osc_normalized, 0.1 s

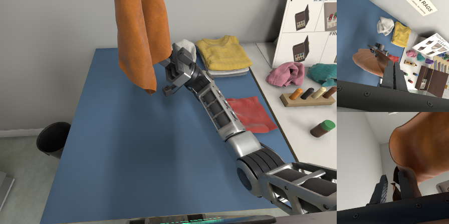R 474 11 314, 0 74 67, -100 1 0, 24. L 448 14 594, 37 -38 -85, 8 -90 43, 2. Base. Head -5 55. Camera 112 -6 545, 57 -5 -82, -9 -100 0

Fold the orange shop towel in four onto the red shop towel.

[0.005, 0.023, 0.016, 0.000, 0.000, 0.000, 0.56, 0.000, 0.000, 0.000, 0.000, 0.000, 0.000, 1.00, 0.000, 0.000, 0.000, 0.000, 0.000]
